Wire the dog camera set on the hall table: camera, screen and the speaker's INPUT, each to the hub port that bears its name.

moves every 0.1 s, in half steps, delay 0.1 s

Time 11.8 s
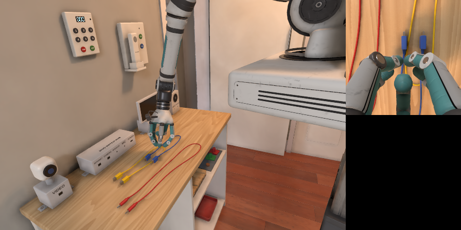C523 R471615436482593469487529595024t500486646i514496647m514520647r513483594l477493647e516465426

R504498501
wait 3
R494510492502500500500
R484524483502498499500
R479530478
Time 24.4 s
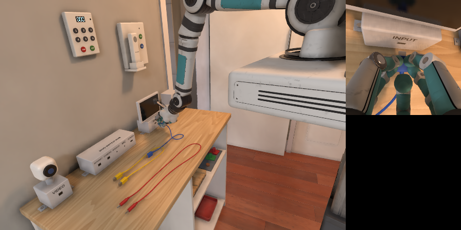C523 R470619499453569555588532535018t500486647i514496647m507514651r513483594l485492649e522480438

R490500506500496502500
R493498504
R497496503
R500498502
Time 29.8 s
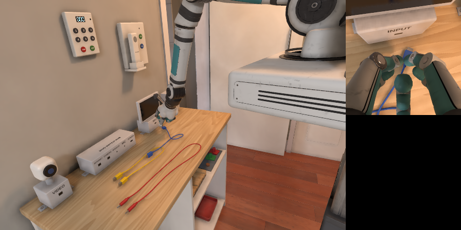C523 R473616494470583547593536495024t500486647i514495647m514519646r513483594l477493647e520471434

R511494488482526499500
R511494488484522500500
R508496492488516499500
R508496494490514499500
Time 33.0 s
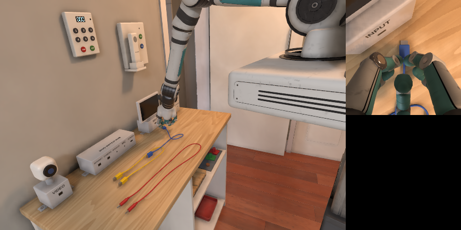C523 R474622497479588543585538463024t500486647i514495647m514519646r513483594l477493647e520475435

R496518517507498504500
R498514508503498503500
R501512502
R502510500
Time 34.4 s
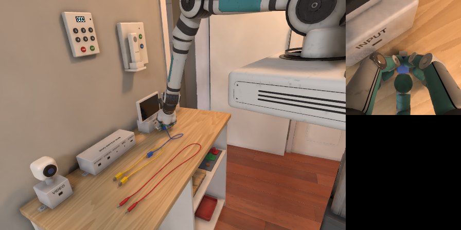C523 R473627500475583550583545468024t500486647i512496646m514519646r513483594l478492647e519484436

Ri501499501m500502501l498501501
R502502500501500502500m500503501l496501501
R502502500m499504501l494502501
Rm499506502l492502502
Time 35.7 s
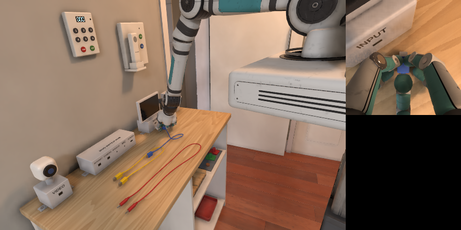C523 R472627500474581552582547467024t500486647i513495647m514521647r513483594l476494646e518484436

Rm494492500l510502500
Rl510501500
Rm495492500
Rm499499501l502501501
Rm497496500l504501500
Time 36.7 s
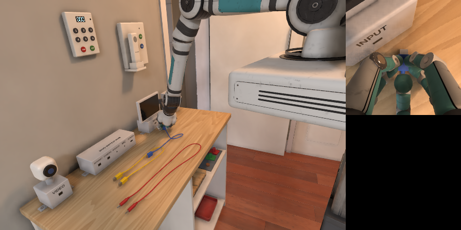C523 R472627500474582552582547467019t500486647i514497646m511512648r513483594l485493649e518484436

hold
R501490502
R501478502
R504472501i500498502
R504472499l507502498
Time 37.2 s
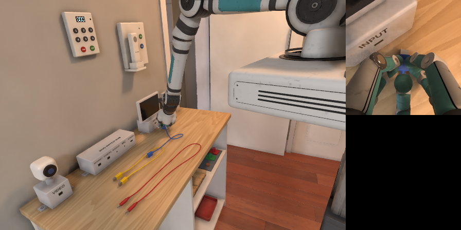C523 R472626500474582552582547467019t500486647i514498645m511513649r513483594l486493649e519482436

R502482499m496496498
hold
Rl507503499
Rm496495497
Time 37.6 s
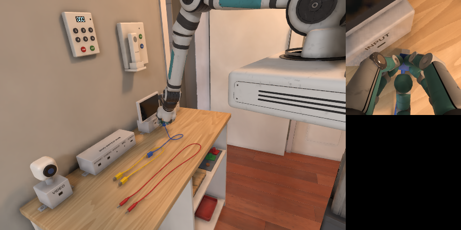C523 R472622500474582552582547467019t500486647i514496647m511514650r513483594l487492649e519479435

Rm495494497l507506496
Rm488484489l512508492
Rm487485489
Rl512507493
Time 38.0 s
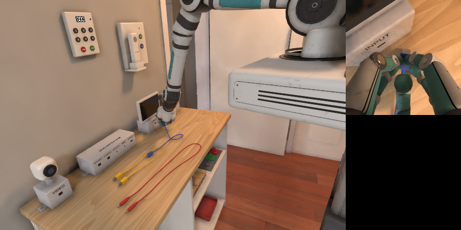C523 R472622500474582552582547467019t500486647i514496647m511513649r513483594l487493650e519479435

Rm487489491l513507492
Ri499500499m488490492l514507492
hold
hold
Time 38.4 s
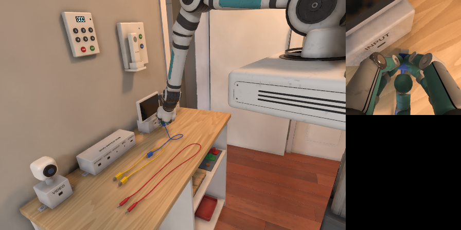C523 R472622500474582552582547467018t500486647i514496647m511511648r513483594l486492650e519479435

hold
hold
R504496501496492491500
R504494501492484482500
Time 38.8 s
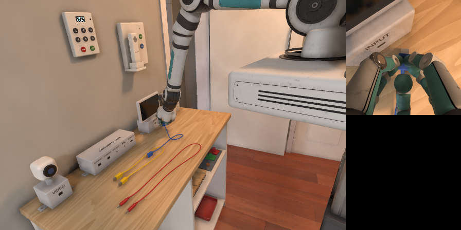C523 R473622500475582551583546467018t500486647i513495646m511511648r513483594l486492650e519479435

R502492500489478485500
R502494499487474493500
R504494499485472494500
R504494499484466496500
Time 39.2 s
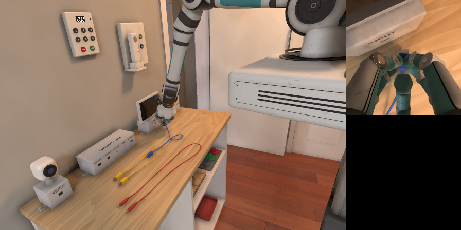C523 R473621500474589537592534482018t500486647i513495646m510511648r513483594l486492650e522477437

R502492499484462500500
R505494497486466505500
R502496500491472510500
R502498500495476511500
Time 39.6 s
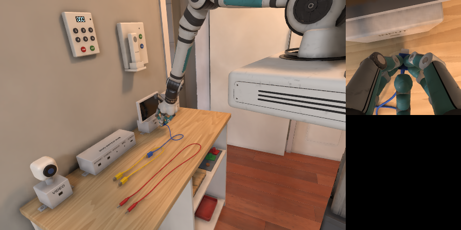C523 R472620499466591522594535500018t500486647i513495646m510511648r513483594l486492650e526477441

R502498499497478512500
R502498499502482515500
R500498498508486517500
R502498499510486517500
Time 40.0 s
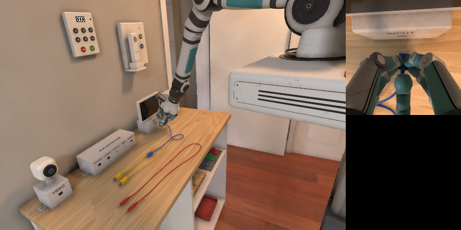C523 R472620499454587516589544513018t500486647i513495646m510511648r513483594l486492650e530478444

R500500498510486517500
R500500498515488516500
R502498499517492513500
hold
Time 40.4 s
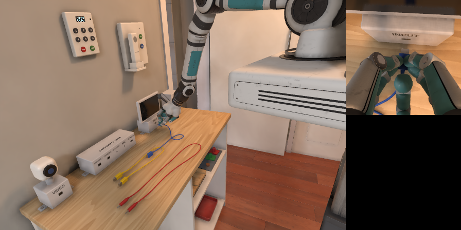C523 R471620499443580520581552526018t500486647i513495646m510511648r513483594l486491650e532480446

hold
hold
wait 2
R495498503500498500500
R488496507
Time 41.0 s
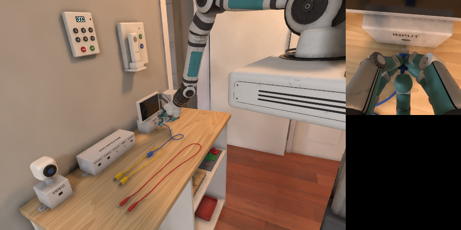C523 R472620499441578521580553528018t500486647i513495646m510511648r513483594l486491650e533480446

R488496507500498502500
R491498504
hold
R498498500
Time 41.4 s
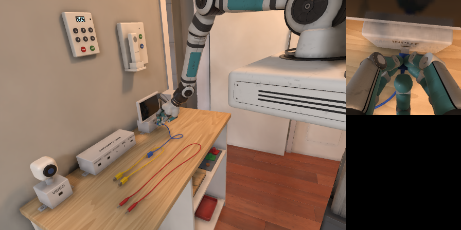C523 R469620501441578520580553529018t500486647i513495646m510511648r513483594l486491650e532482446

hold
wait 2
R502498500
R500498502
R498498501
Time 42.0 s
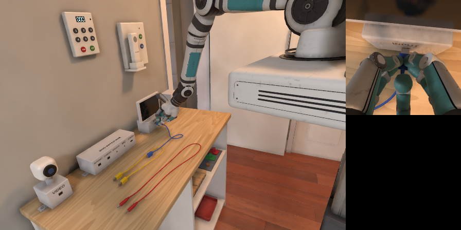C523 R468620501441578520580553529018t500486647i513495646m510511648r513483594l486491650e532482446

R498498501
R495496503i501500501
R495496503
R493496504
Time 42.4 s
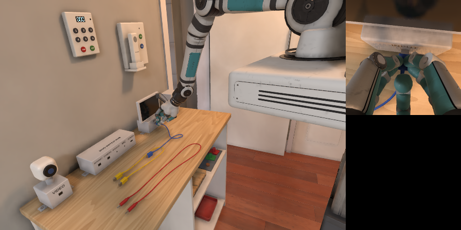C523 R468620501441578520580553529018t500486647i513496646m510511648r513483594l486492650e532482446

R493496504500500500500
R490496506m491488492l515507492
R490494506
R493496504
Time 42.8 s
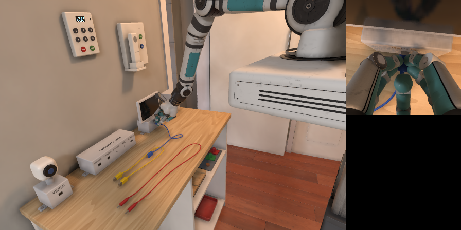C523 R467620502441578520580553529018t500486647i514495647m508513648r513483594l485492650e531483446

hold
hold
hold
R500498498
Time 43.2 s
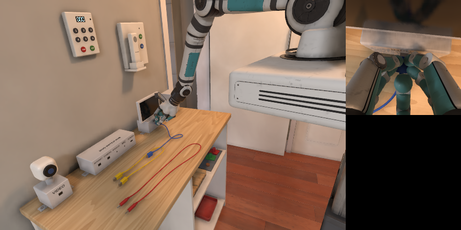C523 R466619502441578520580553529017t500486647i514495647m507513648r513483594l485491650e531483446

R505500497
R505500497
hold
hold
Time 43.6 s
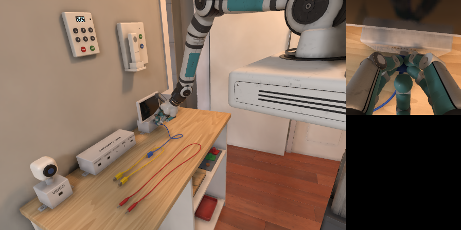C523 R467620502441578520580553529017t500486647i514495647m508512648r513483594l486490650e532483446

hold
hold
hold
hold
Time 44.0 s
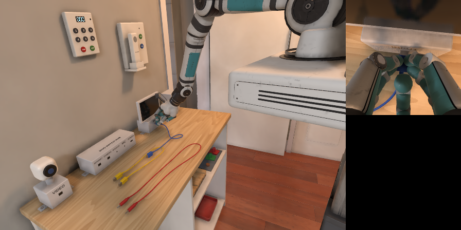C523 R467620502441578520580553529017t500486647i514495647m508512648r513483594l486490650e532483446

hold
hold
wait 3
R498496501
R495496503
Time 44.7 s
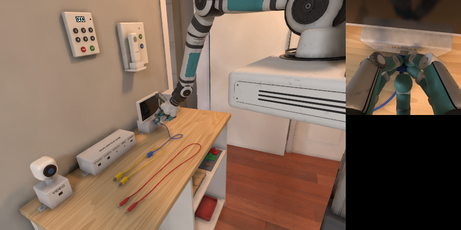C523 R467620502441578520580553529017t500486647i514495647m508512648r513483594l486490650e532483446

R493496504
R493496504
R493496502
R491496504
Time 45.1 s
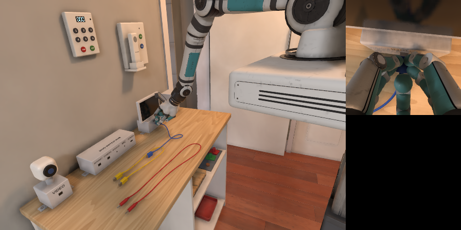C523 R466619502441578520580553529017t500486647i514495647m507513648r513483594l486490650e531483446

R490496506
hold
hold
hold
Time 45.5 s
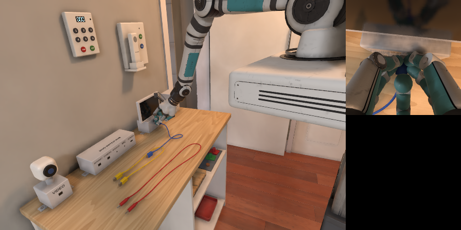C523 R465619503441578520580553529017t500486647i514496647m508511648r513483594l486491650e531483446

hold
R502500499
R507502496
R507500496
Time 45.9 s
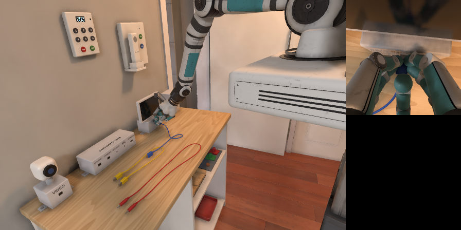C523 R466620502441578520580553529017t500486647i514496647m509511648r513483594l486490650e531483446

hold
R502498499
hold
hold
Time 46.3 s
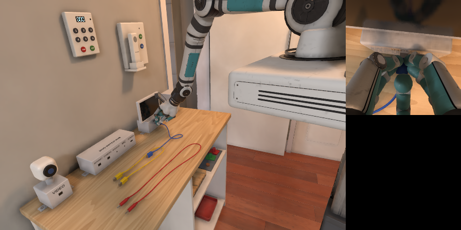C523 R466620502441578520580553529017t500486647i514496647m510510648r513483594l486490650e531483446

hold
hold
hold
hold
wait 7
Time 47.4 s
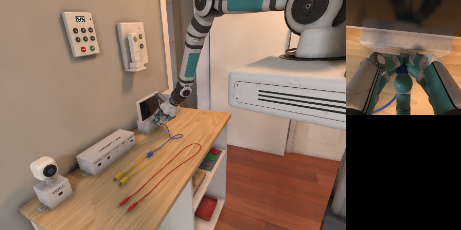C523 R466620502441578520580553529017t500486647i514496647m510510648r513483594l486490650e531483446

hold
hold
hold
hold
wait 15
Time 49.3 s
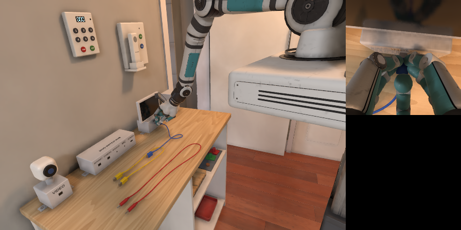C523 R466620502441578520580553529017t500486647i514495647m510510648r513483594l486490650e531483446

hold
hold
hold
hold
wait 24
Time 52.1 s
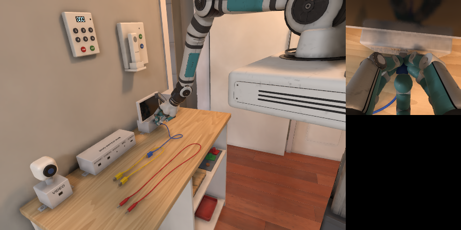C523 R466620502441578520580553529017t500486647i514495647m510510648r513483594l486490650e531483446

hold
hold
hold
hold
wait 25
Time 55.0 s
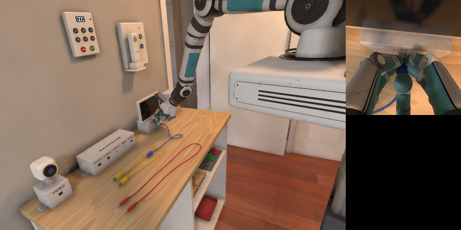C523 R466620502441578520580553529017t500486647i514495647m510510648r513483594l486490650e531483446

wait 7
R509498496
R515498491
R517498490
R515498491
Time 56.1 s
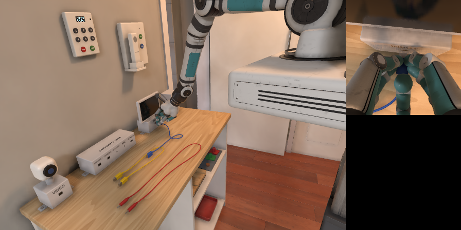C523 R468620501441578520580553529017t500486647i514495647m510510648r513483594l486490650e532482446

R510498494
R505498497
hold
hold
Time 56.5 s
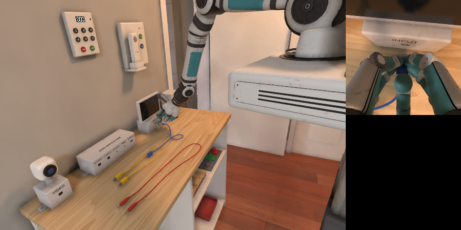C523 R470620500441578520580553529017t500486647i514495647m510510648r513483594l486490650e533481446

hold
hold
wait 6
R496492483492498490500
R492486467486498480500
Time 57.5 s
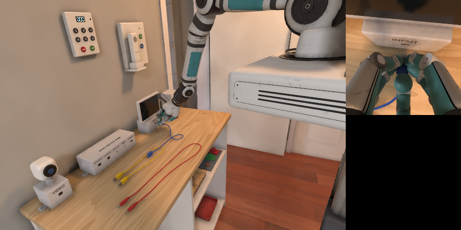C523 R470620500442579519580553528017t500486647i514495647m510510648r513483594l486490650e533481446

R490482467491500479500
R490484467497502481500
R490486467499502481500
R490486467499500481500
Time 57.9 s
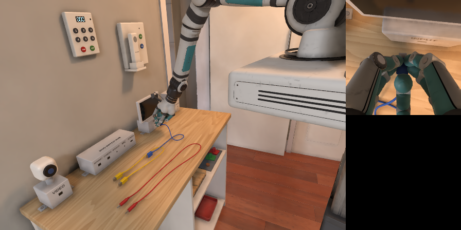C523 R467617492455588514588541526017t500486647i514495647m510510648r513483594l486490650e528475441

R490484465501502482500
R483480446510504484500
R473474425520506486500
R474476423519506488500
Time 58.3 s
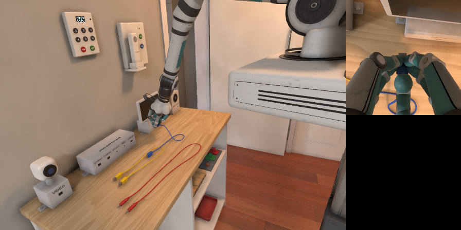C523 R464613483467592520593528525017t500486647i514495647m510510648r513483594l486490650e522469434

R483484446514504495500
R487494468510502501500
R490496475510500502500
R490496475509500504500
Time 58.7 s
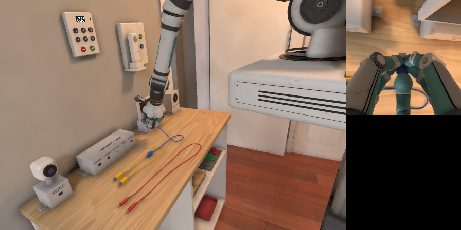C523 R459610472471591530594521525017t500486647i514495647m510510648r513483594l486490650e515463424

R490494475507500504500
R489494477508500502500
R487494476508500502500
R489494477508500502500
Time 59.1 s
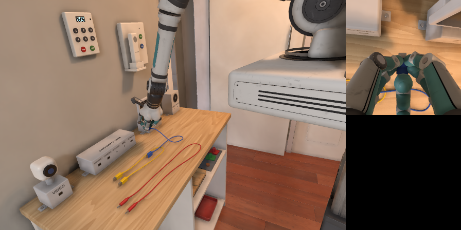C523 R455609467469588536594522527017t500486647i514495647m510510648r513483594l486490650e512462419

R487492476505500505500
R486494476500500515500
R484494475499500518500
R484494475497500520500
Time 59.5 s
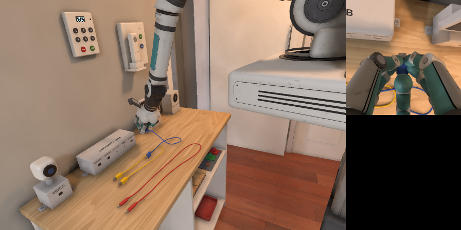C523 R451608461462584539592529528017t500486647i514495647m510510648r513483594l486490650e510462415

R482494475497500520500
R482494475495498521500
R474494479490498522500
R468496490486498521500
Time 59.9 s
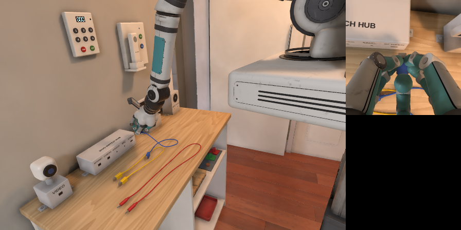C523 R446607456450579535586542527017t500486647i514495647m510510648r513483594l486490650e509462414

R457498508491500512500
R450500525
R445498529
R449498529
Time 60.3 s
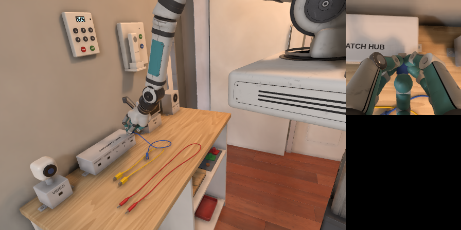C523 R435607459445577531583550525017t500486647i514495647m510510648r513483594l486490650e508466416

R461498523
R480502514
R502502500
R518504492
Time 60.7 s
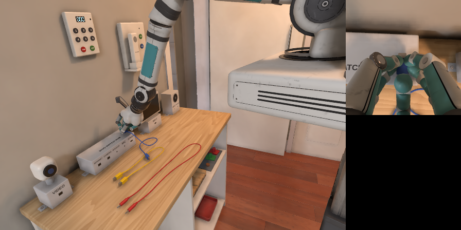C523 R428608463445577531583550525017t500486647i514495647m510510648r513483594l486490650e506471416

R526504486
R526506486
R518506492
R509506496
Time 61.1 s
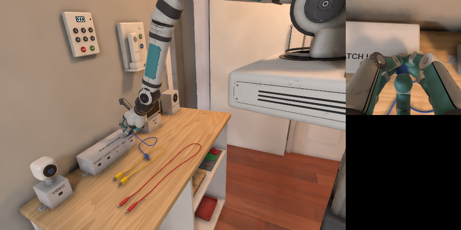C523 R433610460445577531583550525017t500486647i514495647m510510648r513483594l486490650e507470416

hold
R504500499
hold
hold
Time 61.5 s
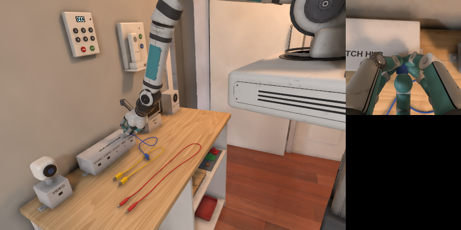C523 R433610460444577531583550525017t500486647i514495647m510510648r513483594l487489650e506470416

Rt500501499i500500499
Rt500501498
Rt500502498
Rt500493499i505498500m502504500l496500500
Rt500488499m506508500l490498500
Rt500488500m505509500l490499500
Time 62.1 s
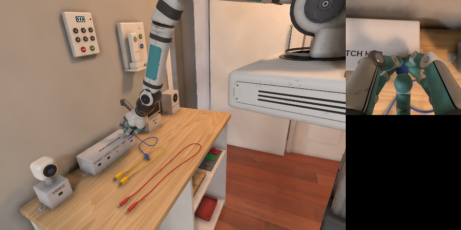C523 R433610460444577531583550525019t500484645i515495646m511511648r513483594l486489650e506470416

R502500500t500497501m505509499l489500500
Rt500502502m505510500l489500502
Rt500504501i501500500m506510501l490501503
Rm504508503l498504503
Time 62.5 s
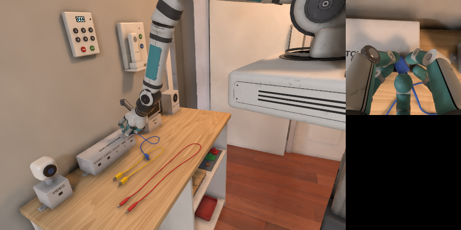C523 R433610460444577531583550525030t500478646i519494647m516519646r513483594l480487648e506470416

Rm499501503l506507500
Rt500501500m493493501l508507500
Rl508507499
R502502500
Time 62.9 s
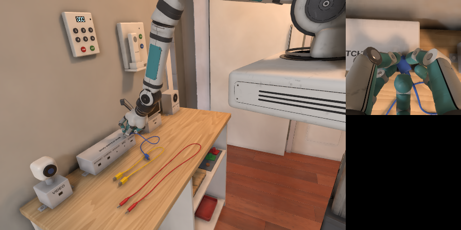C523 R433610460444577532583550525028t500479646i519494647m517518648r513483594l485491649e506470416

hold
hold
R510502501500494506500
R518504502501490511500
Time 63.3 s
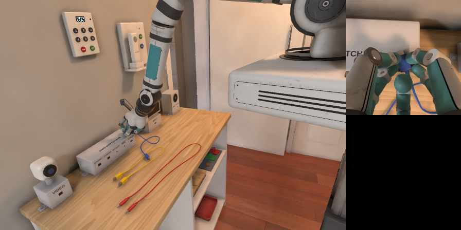C523 R433610460444577531583550525026t500480646i519494647m515516648r513483594l487492649e506470416

R522504502501490513500
R522504502501490513500
R516508500500492508500m501505500l491495501
R508510500500494506500m501508500l491494500
